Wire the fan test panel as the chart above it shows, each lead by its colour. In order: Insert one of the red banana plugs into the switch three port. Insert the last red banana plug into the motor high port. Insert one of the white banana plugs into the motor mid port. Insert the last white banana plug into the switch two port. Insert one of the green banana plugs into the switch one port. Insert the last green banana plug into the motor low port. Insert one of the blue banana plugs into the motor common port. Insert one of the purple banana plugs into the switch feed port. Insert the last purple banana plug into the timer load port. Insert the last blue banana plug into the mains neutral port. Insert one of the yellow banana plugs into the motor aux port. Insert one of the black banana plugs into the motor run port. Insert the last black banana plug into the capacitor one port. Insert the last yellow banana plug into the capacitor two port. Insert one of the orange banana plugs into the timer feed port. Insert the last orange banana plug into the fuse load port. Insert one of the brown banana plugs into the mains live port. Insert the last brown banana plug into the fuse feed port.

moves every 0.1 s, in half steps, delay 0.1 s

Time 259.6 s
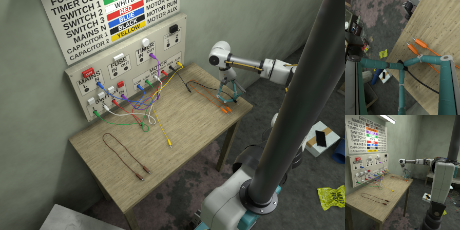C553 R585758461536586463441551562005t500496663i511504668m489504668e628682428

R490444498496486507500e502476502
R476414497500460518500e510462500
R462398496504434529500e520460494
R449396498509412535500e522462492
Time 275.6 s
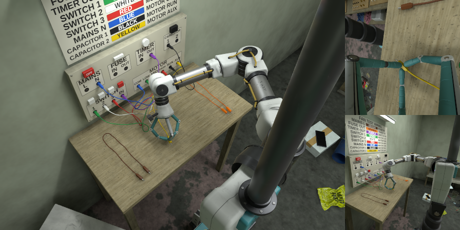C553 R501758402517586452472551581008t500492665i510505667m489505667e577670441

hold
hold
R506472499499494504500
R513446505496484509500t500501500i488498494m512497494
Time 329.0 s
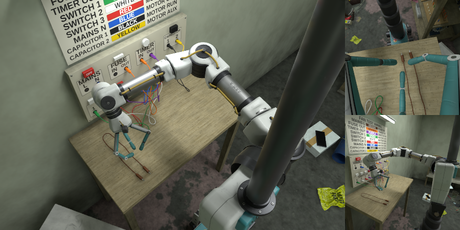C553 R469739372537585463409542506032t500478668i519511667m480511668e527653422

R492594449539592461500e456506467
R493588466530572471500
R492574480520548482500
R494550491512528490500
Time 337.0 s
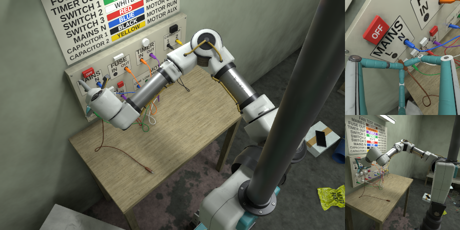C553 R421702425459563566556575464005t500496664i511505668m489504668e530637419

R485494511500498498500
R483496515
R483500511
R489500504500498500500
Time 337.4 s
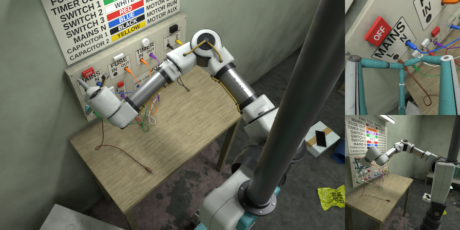C553 R419701427459563566557574464005t500496664i511505668m489504668e529637418

R492500500
R498498500
R500498500
R500498500504498503500
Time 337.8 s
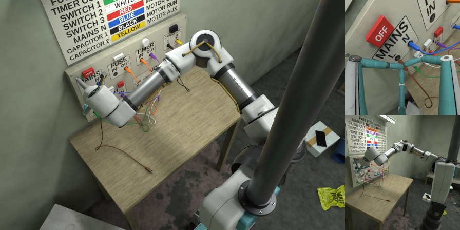C553 R418702427458563566557574465005t500496663i511505668m489504668e529637418

R498498500507498506500e504500503
R498498500515496515500
R500496500524492523500
R500498500529490528500
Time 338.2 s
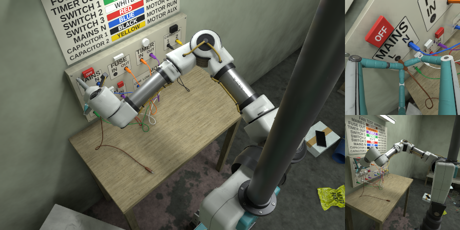C553 R417701428455558568554578469005t500496664i511505668m489504668e530638419

R500498498531490529500m514497491
R499498496524492521500
R499498496
Ri487496493
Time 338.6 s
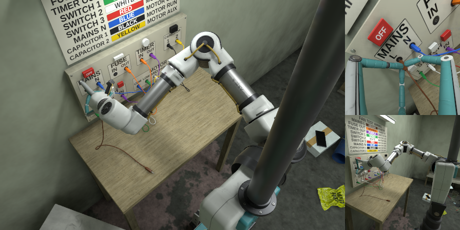C553 R417700428445541572544588483005t500496664i511505668m489504668e531641421

R498496498502500502500
hold
hold
hold
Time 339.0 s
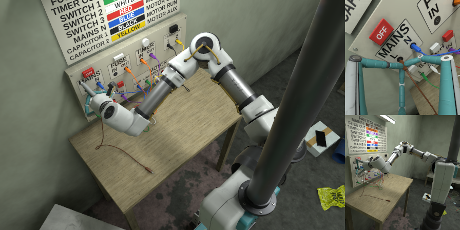C553 R417700428444539573542589485005t500496664i511505668m489504668e531641421

R498496502
R495494503t500504498i484495491m516495490
R492494509i483494490
R490494510m517494489
R489494512t500506497i484492491m516492491
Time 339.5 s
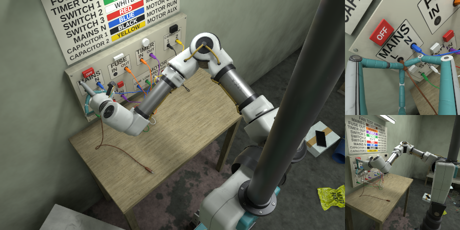C553 R416700429444539573542589485005t500497664i511506667m489505668e531641421

R492496511
R492496511
R492498511m517492490
R492500509
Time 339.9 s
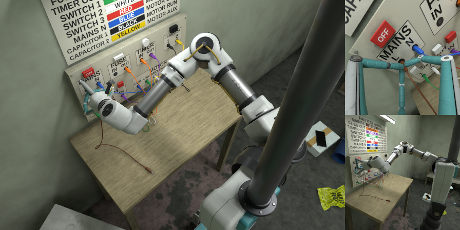C553 R415699430444539573542589485004t500499662i511506668m489504668e531642421

hold
hold
hold
hold
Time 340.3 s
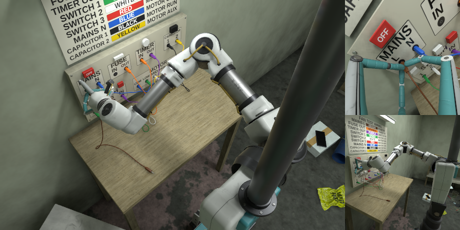C553 R415700430444539573542589485004t500500661i511506668m488504669e530642421

R500498500i484491490
R503498496502500502500t500499501i487493493m514494492
R508498491511498508500t500491504i496498497m505499496
R511500486521496519500t500485506i502502499m499503498
R516502481530494524500t500486505i503504499m497505498e491526502
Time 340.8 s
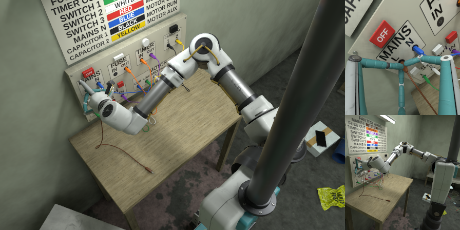C553 R415699430442534574539591488010t500491666i511504668m488504668e530643421

R519506475533494529500i504505500m497505499e486530499
R517508477534494532500t500498500e480542498
R512508482532494531500m500501501e483556503
R507506487524494521500m501499500e487552503
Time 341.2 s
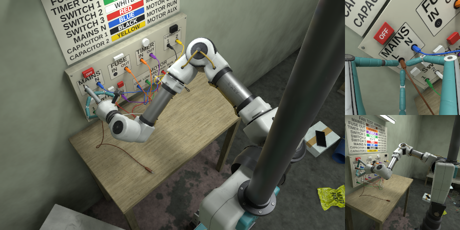C553 R417699428436512576525597506021t500483667i515509667m485509667e528648421

R504502493i500499500e497534505
R501498494507498506500i499499500e498516502
hold
R500498498
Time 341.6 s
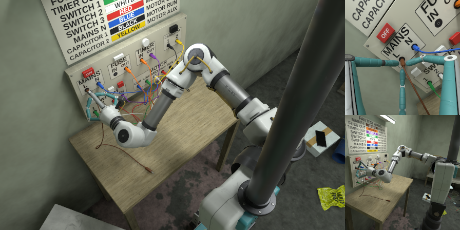C553 R418699427435503576519597512020t500483667i514508667m486508667e527652422

R500498498
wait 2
R500498498t500505500i496498500m504498500
R500500502e507514507
R502502502t500505500i496497500m504498500e508520510
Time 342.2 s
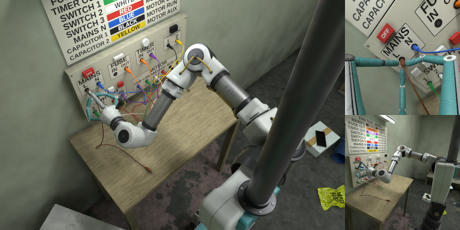C553 R418699427435503576519597512015t500486667i512507667m488507667e527652422

Rt500505500i496497500m504497500
Rt500505500i496497500m504497500
R499496496t500501500i496498500m504498500e507516507
R496494497t500499500i499500500m499500500e507516507
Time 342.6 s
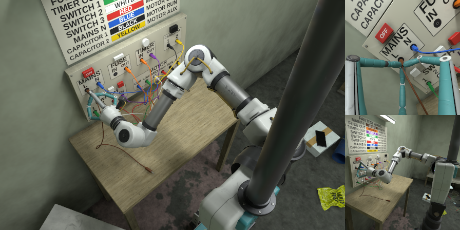C553 R418699428435503576519597512005t500491668i508504667m492505668e528654423

R494492499t500509494i489494493m511493493
R493492503t500517488i482490486m519489486
R491492506t500518487i479488484m522488484
R489494512t500519486i477486482m524486482
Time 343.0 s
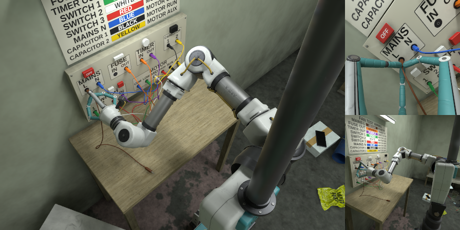C553 R418699427435503576519597512004t500493666i507505667m492505667e528656423

R488496520t500518488i477487483m523486483
R487496522t500514492i481488487m520488487
R485494522t500511494i485491492m517490490
R487494514t500508496i488493494m513492492
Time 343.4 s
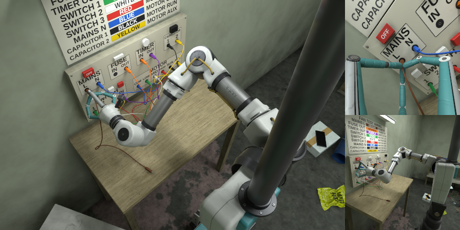C553 R417699429434503575519597512003t500494664i507504665m492505666e529656424

R485496511t500505498i492495497m510494495
R485498511t500502501i496497500m506496498
R487500514
R489500514
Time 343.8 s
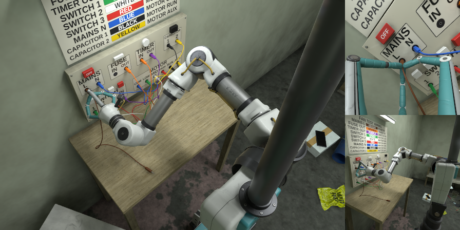C553 R417699429434503575519597513003t500494664i507505664m492505666e529657423

Rm505496499
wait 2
R494500509
R497500505t500499501i497498499m503498499
R500500502t500492502i504502501m496502501
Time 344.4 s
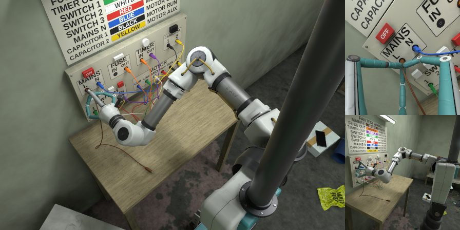C553 R417699429434503575519597513004t500493665i508504666m492505666e529657423

R500500500t500486502i510506501m490505501
Rt500486503i512507502m489507502
R507494487500500500500t500492501i508505501
R522486472495500495500m497502500
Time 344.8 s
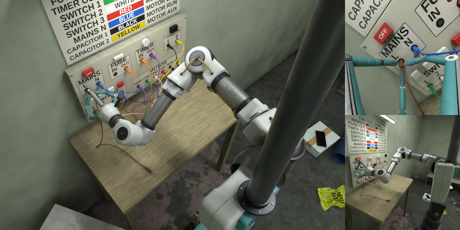C553 R417699429435503576519597512029t500479668i518510668m482510667e529657424

R540480453486500487500
R563474431466502468500e533448511
R583476413445504450500e546430513
R589486404426504432500
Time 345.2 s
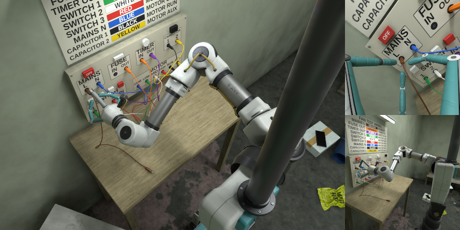C553 R425697421437522575531595498032t500477667i519511668m481512667e533650425

R591500402416504424500
R584512409407512428500
R576522418402524439500
R569530424402544451500
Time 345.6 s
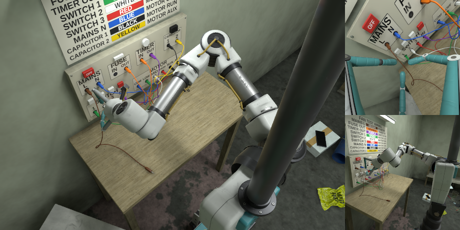C553 R439702407458573555560567457032t500477667i519511668m480512667e538642426

R563534433404562458500
R557538440414578462500e478526496
R552540445424590464500e476530495
R547544450436598463500e473530492
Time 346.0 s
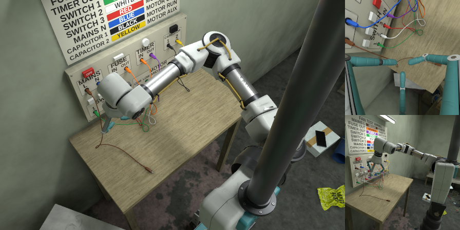C553 R449708397486596526550529418032t500477667i519511668m480512667e537644426

R544546454447602461500e473532492
R541548457460606457500e477530493
R541550459469608453500e477532493
R541552459479610451500e479530494
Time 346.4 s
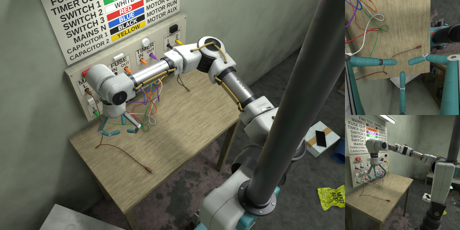C553 R459717387516598494493495400032t500477667i519511668m480512667e533650425

R539554461488610449500e481530494
R538556463499610447500e479522492
R538558465507608444500
R536560464519608447500
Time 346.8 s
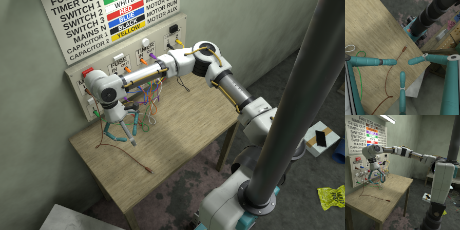C553 R466726380534591475438501422032t500477667i519511668m480512667e530653424

R535562466528608451500
R535564466536608454500e496494497
R535566466543606458500
R533570470547606459500
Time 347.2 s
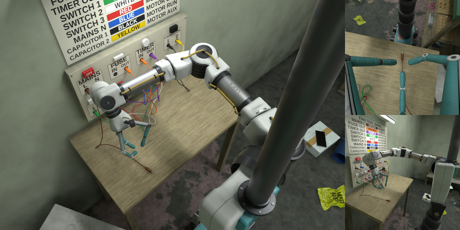C553 R472735375540586468410531470032t500477667i519511668m480512667e529653423

R530574471549606459500
R525580477549602461500e491492492
R520586482544596464500e486496489
R512584490536576473500
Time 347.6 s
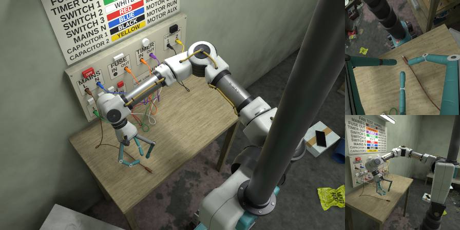C553 R476748371541585467419550529032t500477667i519511668m480512667e528651422

R505574497524554480500
R500552500515532489500
R500532500507516495500
hold
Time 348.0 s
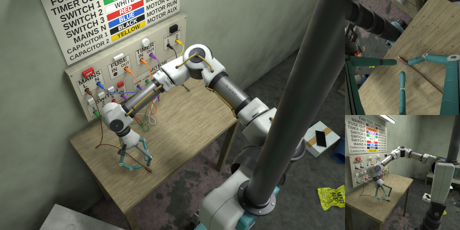C553 R477758371541585467433552553032t500477667i519511668m480512667e525654420

R500504498
hold
hold
R508510491502496500500t500505500i496497500m504497500
R515522485502494500500
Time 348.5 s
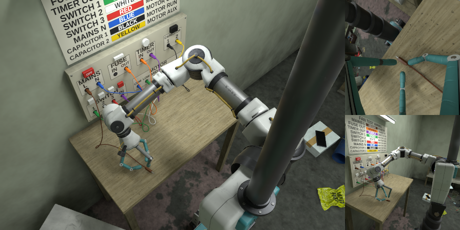C553 R477759371540586467433552554030t500478667i519511668m481511667e525654421

R518532481502492500500t500505500i496497500m504498500
R515534485502492500500t500505500i495498500m504498500
R510528490t500505500i495498500m504498500
R506520493t500505500i495498500m504498500
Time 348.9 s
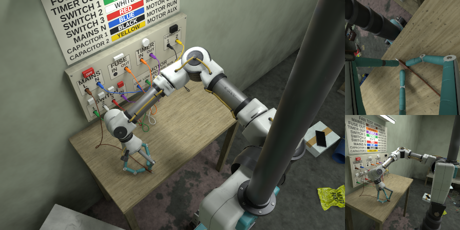C553 R480764369541586470431551551016t500486667i512507668m487508667e524656420

R503512496t500505500i496497500m504498500
R500508498t500505500i500499500m500500501
Rt500502499i498499499m502499499
R500508498t500504497i495498497m505497497
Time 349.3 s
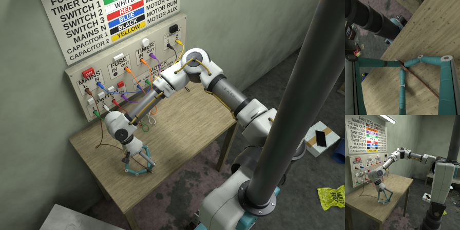C553 R480764369541586470431551551012t500488668i511505668m488507668e524657420

hold
Rm504498498
Rt500503500
Ri495500498m505499498
R502498498e502496500
R502492498e502494500
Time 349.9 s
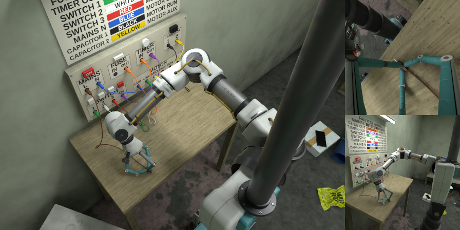C553 R480765369541586470431551551010t500490665i510505667m488506667e524657420

R500480498e504488501
R501470496t500501501i494499497m506498497e506482501
R499460496i493498496m507498496e508478502
R501458496t500501500i492498496m508498496e508476502
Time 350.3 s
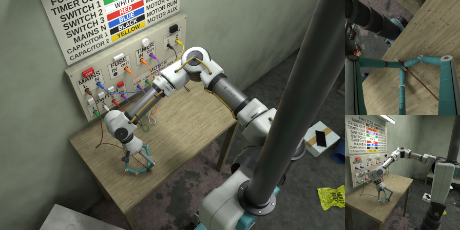C553 R480762369541586470431551551009t500491666i510505667m488506667e525654420

R500468498t500502499i491498495m509498495
R500480498m510497495
Rt500502499i489497494
Ri488497493m511497494
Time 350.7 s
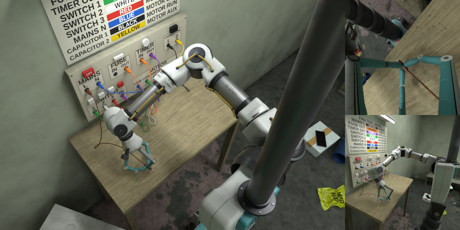C553 R480758369541586470431551551008t500493665i510505667m489505667e525652420

Rm512497494
Ri488498494
Rm511498494
Ri488498493
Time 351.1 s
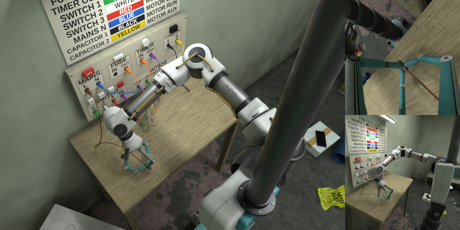C553 R480758369541586470431551551008t500493665i510505667m488505667e525652420

R500496498m512498494
R502474498498496502500t500500501
R504448503493488505500
R501418515483466513500
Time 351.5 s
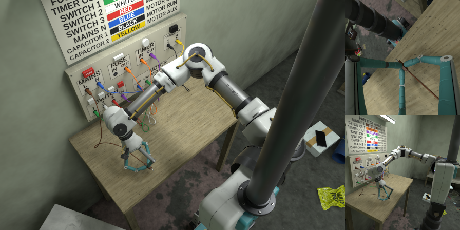C553 R480756369542586470430551550008t500493665i510505667m489506667e526652420

R498402528471440521500e535480519
R493396544463418529500e538486522
R489400555462406535500i487499493e536494522
R486406560468400538500t500500501e538494522
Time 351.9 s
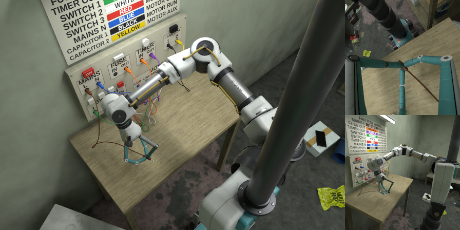C553 R479740375540587470412545512008t500492666i510505667m489506667e532648424

R485414562477396542500e539490520
R485420562486394546500e543480519
R485424562495392546500
R483430562501392543500
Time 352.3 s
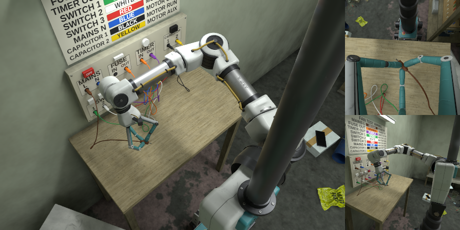C553 R477729385534592480410525464009t500492667i510505667m488506667e537646427

R483434564510392541500m513498493
R481438565517390538500e548480516
R481440565524390533500e550476514
R480444567531390529500e545476511
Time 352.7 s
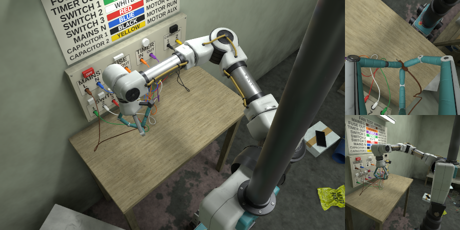C553 R473719398516599503447511416009t500492667i510505667m488506667e546642430

R478446567538392524500e549478512
R475450571545392517500m513499493
R475452572551394512500
R470456576558398506500
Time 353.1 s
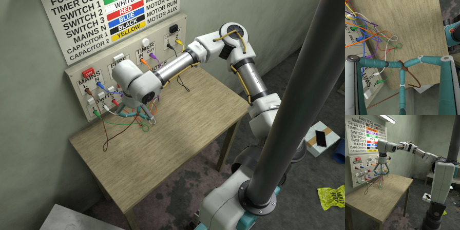C553 R468712409498597524492524403009t500492667i510506667m489506667e552639431

R467460581565402503500
R461464590572408498500e539492508
R455468599577414495500
R445474607574430497500
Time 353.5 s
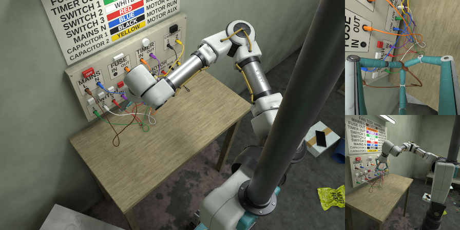C553 R461704427475581552543558430009t500492667i510506667m489507667e559637433

R436482612567448499500
R437492599549468502500
R445500581
R461502551t500500499
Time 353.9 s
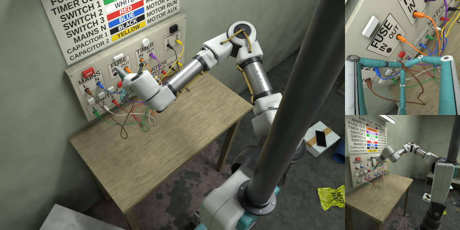C553 R451702443462565566555573460009t500492667i510506667m489507667e560639434

R476502528
hold
Rt500500501
hold
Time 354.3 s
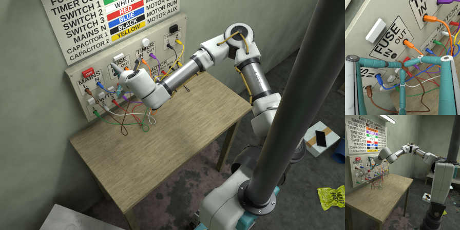C553 R447702448461563567556574463009t500491666i510505667m489507666e559642434

hold
hold
hold
hold
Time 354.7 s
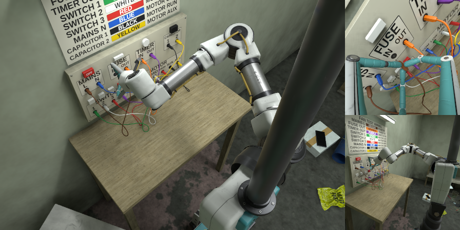C553 R447702448460563567556575463009t500491667i510505667m489507666e559642434

hold
hold
hold
R494496507502506502500
R487498516502512502500
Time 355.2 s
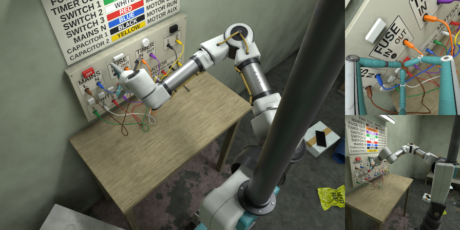C553 R447702448460563567556575463009t500491667i510505667m489507666e559642434

R484500519
R485502515502508500500
hold
hold
